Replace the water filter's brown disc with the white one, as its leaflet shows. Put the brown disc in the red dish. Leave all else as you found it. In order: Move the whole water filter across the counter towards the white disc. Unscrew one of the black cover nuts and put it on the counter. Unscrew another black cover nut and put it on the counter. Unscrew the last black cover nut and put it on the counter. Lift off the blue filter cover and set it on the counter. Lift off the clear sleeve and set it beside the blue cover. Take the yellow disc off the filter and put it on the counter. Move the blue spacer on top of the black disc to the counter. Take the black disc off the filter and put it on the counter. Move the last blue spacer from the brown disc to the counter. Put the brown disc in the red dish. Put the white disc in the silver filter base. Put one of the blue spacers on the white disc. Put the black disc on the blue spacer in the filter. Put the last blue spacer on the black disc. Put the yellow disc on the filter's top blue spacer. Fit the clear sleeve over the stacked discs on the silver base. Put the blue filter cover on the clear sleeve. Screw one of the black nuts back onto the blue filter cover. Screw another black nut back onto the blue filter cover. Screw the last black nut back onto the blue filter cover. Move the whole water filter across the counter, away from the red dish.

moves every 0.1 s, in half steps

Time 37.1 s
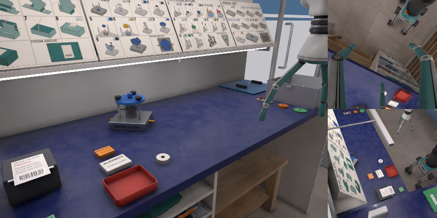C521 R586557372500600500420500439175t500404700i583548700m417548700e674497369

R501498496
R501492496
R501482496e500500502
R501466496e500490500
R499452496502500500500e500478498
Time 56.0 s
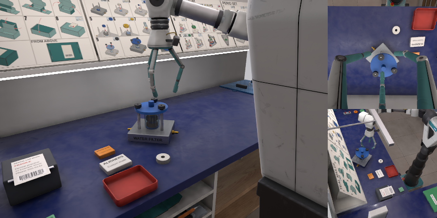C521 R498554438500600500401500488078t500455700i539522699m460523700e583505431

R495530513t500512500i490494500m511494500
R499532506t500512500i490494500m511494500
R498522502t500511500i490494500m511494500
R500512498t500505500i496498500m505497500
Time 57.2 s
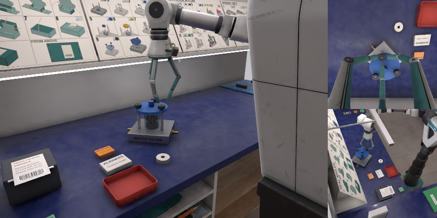C521 R497563441500600500401500488030t500478699i519511699m482510699e584507431

R500542498t500498501i502501501m497502501
R500526498
hold
hold
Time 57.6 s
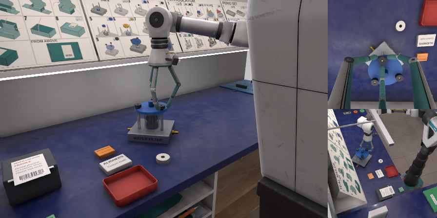C521 R497568441500600500401500488035t500476700i520512700m480512700e585509430

R499498496
hold
hold
hold
Rt500506500i496497500m505497500
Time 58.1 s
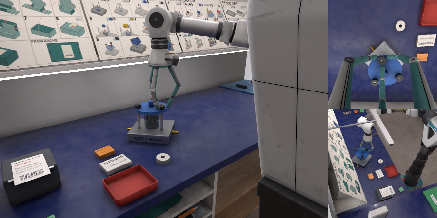C521 R497569441500600500401500488035t500476700i521512700m480512700e585509430

hold
Rt500506500i495498500m505497500
Rt500501500i495498500m505497500
Ri495498500m501499499
Rt500503499i499499500m502498499
Rt500508497i494496497m508495496
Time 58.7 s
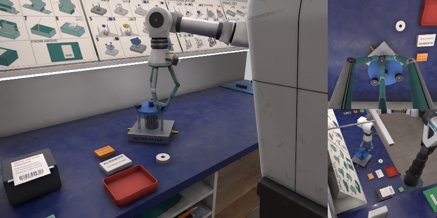C521 R497569441500600500401500488024t500481700i515509700m484510700e585509430

Rt500513496i488493495m514492495
R501496496500474500500
R501496496500428500500t500511497m513491496
R499496496500384500500i489492496
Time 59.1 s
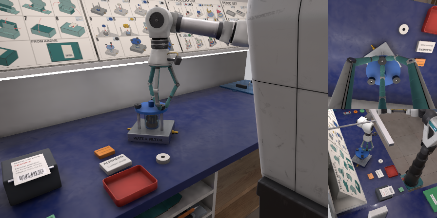C521 R497569441500600500406500465022t500483699i514509699m485509700e585509430

R498496498500362500500
R498496498500356500500
R498496498500356500500t500511497m515492495
R498496498500356500500t500513496i487490494m516491494
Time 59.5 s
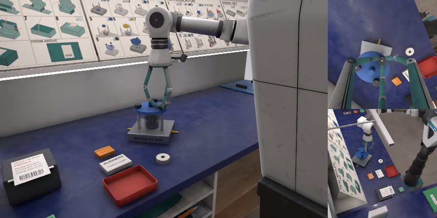C521 R497569441500600500465500406021t500483699i514509699m485509700e585507431

R499496496500356500500t500511497i488491495m514492495
R499496496500356500500i489491496m512492496
R499496496500356500500t500512497i487490495m514491495
R499496496500354500500t500511496i488491495m513492495
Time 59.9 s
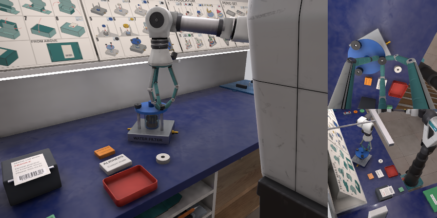C521 R497569441500600500548500412021t500482700i515509699m486509700e585505431

R498496498500354500500t500513496i486490494m515491494
R499496496500354502500t500514495i484489493m516489493
R499496496500356502500t500515495i483488492m517489493
R499496496500356500500m517488493
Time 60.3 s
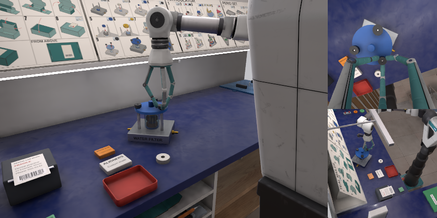C521 R498569441500600500595500469021t500483699i514509699m486509699e586503431

R499496496500356500500i483488493
R497496495500356500500
R499496496500354500500
R499496496500354500500
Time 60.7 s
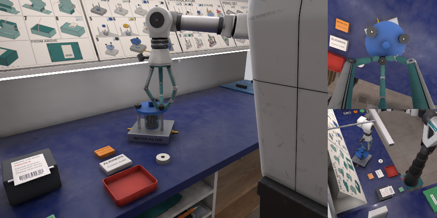C521 R497569441500600500579500561021t500483699i514509699m486509700e585502432

R499496496500354500500
R499496496500356500500
R499496496500356500500
R499496494500356500500
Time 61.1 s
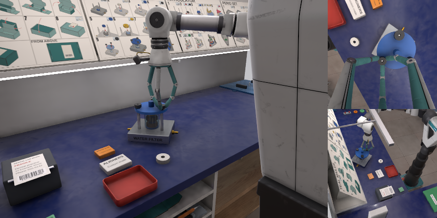C521 R497568441500600500505500600021t500483699i514509699m485509700e585501432

R499496496500356500500
R499496496500356500500
R499496496500354500500
R499496496500380500500t500514496i485487493
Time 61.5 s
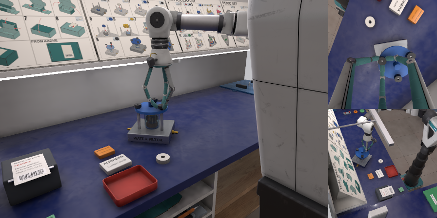C521 R497568441500600500428500569021t500483699i513509699m485509700e586500432

R499496496500426500500
Rt500512496i488488494m516491494
Rt500510497i491490495m513493495
hold
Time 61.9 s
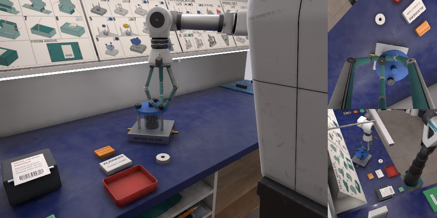C521 R497568441500600500415500552021t500482699i514508699m485509700e586499432

hold
R501496496500504500500t500505499i495495498m507496498
R501496496500508500500t500500499i500500501m500499500
R501496496500522500500t500499500i501500500m499500500
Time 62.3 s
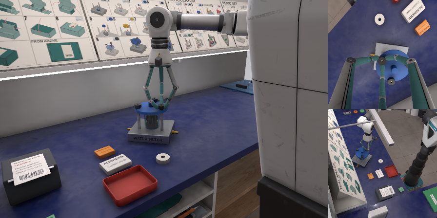C521 R497568441500600500416500554023t500482700i515509699m484509700e586499432

R501498496500540500500t500499500i501501500m499501500
R501498496500578500500t500498500i502501499m499501499
R499498496500614500500t500497500m498500500e502498500
R499498496500638500500t500496500i504502500m496501500
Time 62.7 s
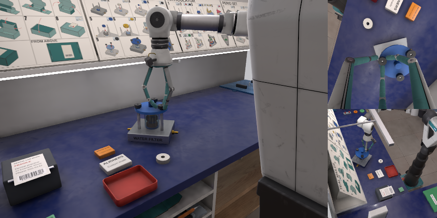C521 R497568441500600500452500587029t500478699i517510699m482511700e586500432

R498496498500646500500m497501500
R500498498500648500500i503502501
R500498498500650500500
R500498498500650500500
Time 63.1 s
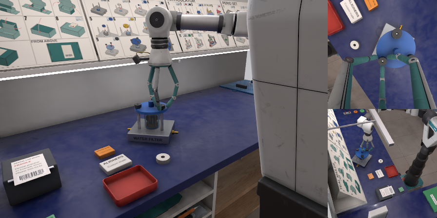C521 R497568441500600500537500593035t500476700i520512700m479512700e586500432

R498496498500650500500
R501498496500650500500
R501498496500650500500
R501498496502650500500
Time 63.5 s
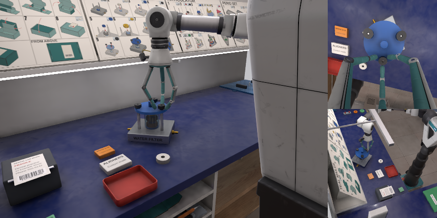C521 R497568441500600499596500529035t500476700i520512700m479512700e586502432

R500496498502650500500
R498498498500648500500
R498498498500648500500
R499498496500650500500
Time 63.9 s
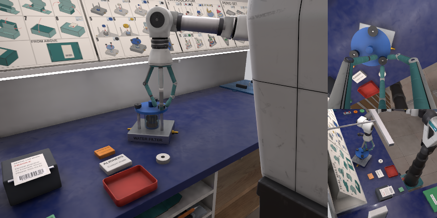C521 R497568441500600500583500444035t500476700i520512700m479512700e586504431

R501496496500650500500
R501496496500650500500
R501498496500650500500
R498498498500650500500
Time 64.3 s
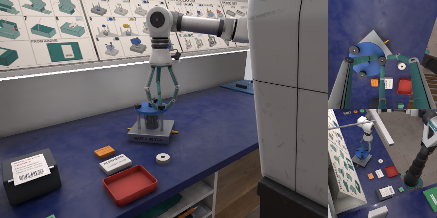C521 R497568441500600500508500400035t500476700i520512700m479512700e586506431

R498498498500648500500
R499498496500648500500e498504500
R501498496500650500500
R501498496500650500500
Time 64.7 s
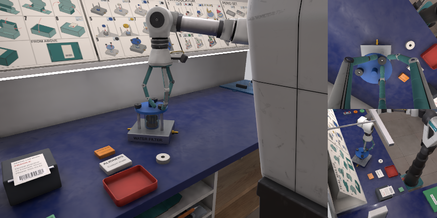C521 R497568441500600500428500431035t500476700i520512700m479512700e585507431

R500496498500642500500
R498498498500600500500
R498496498500552500500
hold
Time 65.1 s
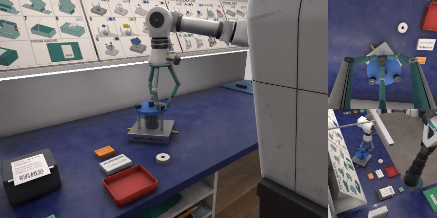C521 R497568441500600500402500479035t500476700i520512700m479512700e585509431

hold
hold
R499498496500496500500t500503500i497498500m503499500
R499498496500494500500t500505500i495497500m505497500
R499498496500490500500t500505500i495497500
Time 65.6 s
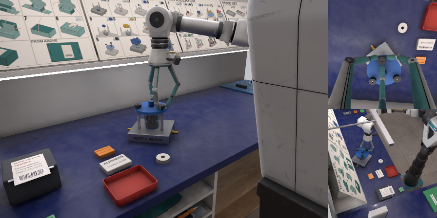C521 R497568441500600500402500478029t500479700i518511700m482511700e585509431

R500498498500490500500t500505500i495497500m504497500
R500498498500488500500t500501500i495497500m505497500
R500498498500480500500t500501499i498499499m502499499
R499498496500440500500t500506498i492495497m508496497
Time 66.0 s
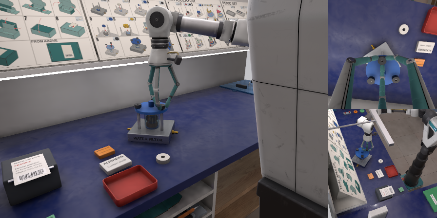C521 R497568441500600500404500471024t500481700i515509700m484509700e585508431

R501498496500398500500t500512496i486491494m514492494
R500496498500366500500t500515495i483487492m518490493
R500496498500354500500
R498496498502350500500i485487493
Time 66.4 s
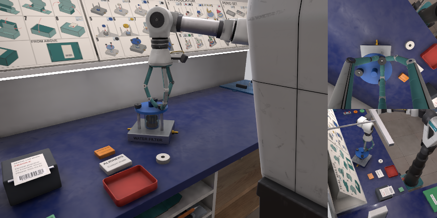C521 R497568441500600499445500417021t500482699i513510699m486508699e585507431

R498496498502350500500
R498496498500350500500
R498496498500350500500
R498496498500350500500
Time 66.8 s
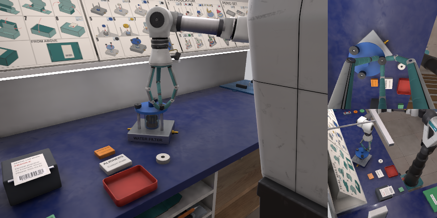C521 R498568441500600500530499405021t500482699i514509699m486509699e585505431

R498496498500350500500
R499496496500350500500
R497496495500350500500
R497496495500350502500
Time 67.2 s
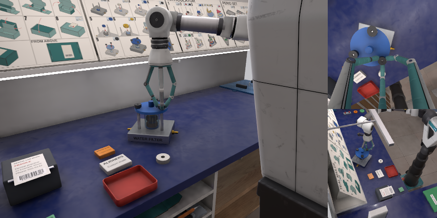C521 R498568441501600500593499464021t500483699i514510699m486509699e585503432

R497496495500350502500i484486493m516489494
R497496495500350502500
R497496495500350500500
R497496495500350500500
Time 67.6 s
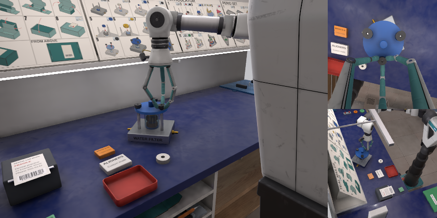C521 R498568441500600500587500550021t500483699i514509699m486509699e586502432

R497496493500350500500
R499496494500350500500t500512496i485485492m516489493
R499496494500350502500
R499496494500350500500
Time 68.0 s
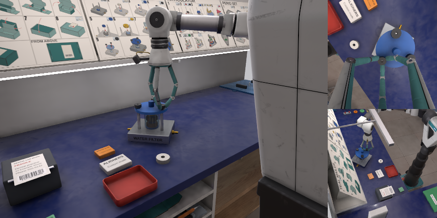C521 R497568441500600500516500599021t500483699i513509699m486509699e586501432

R499496494500350500500
R499496494500350500500
R499496494500358500500
R499496494500400500500
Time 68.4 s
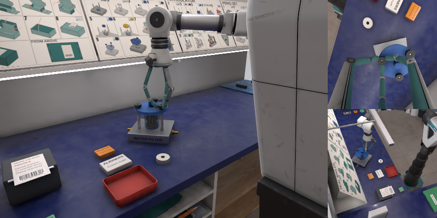C521 R497568441500600500433500575021t500482699i513509699m485508699e586499432

R501496494500448500500
hold
Ri486485493
hold
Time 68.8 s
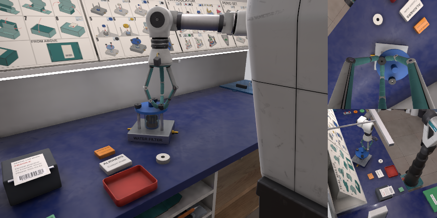C521 R497568441499600500418499558021t500482699i513509699m485508699e586499432

Rt500510497i489489495m512492495
R501496494500502498500t500503500i496496499m504497499
R501496494500508498500t500499500i500501500m499500500
R501496494500522500500t500499500i501501500m499500500
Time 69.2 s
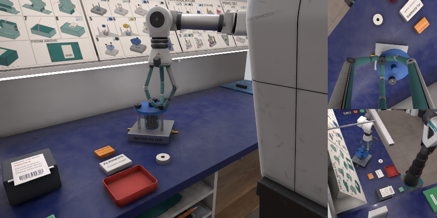C521 R497568441500600500419500558023t500481699i514510700m484509700e586499432

R501496496500542500500t500498499i502500499m499500499
R501498496500578500500t500497500i502500500m499500500
R500498498500612500500i503501500m498500500e500500500
R498498498500636500500t500499500m498500500
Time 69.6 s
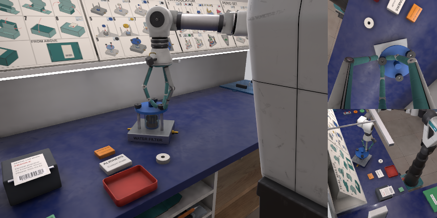C521 R497568441500600500448500585028t500478699i516510699m482510700e586500432

R498496498500646500500
R501498496500648500500t500499500i502501500m498501500
R501498496500648500500i502501500m499501500
R500498498502648500500i502501500m499501500
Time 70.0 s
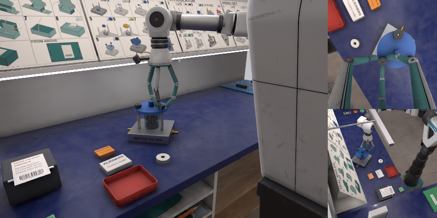C521 R497568441500600500531500595032t500477699i519512699m480511700e586500432

R500498498500648500500t500499501
R499498496500646500500i501500500
R499498496500646500500
R499496496502648500500
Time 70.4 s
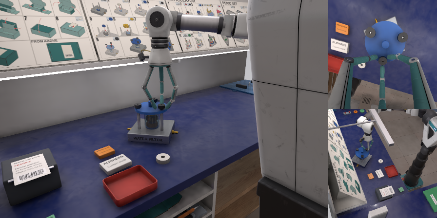C521 R497568441500600499593500537034t500476700i520512699m479511700e586502432

R500496498502648500500
R500496498500648500500
R500498498500648500500
R499498496500648500500e502508498
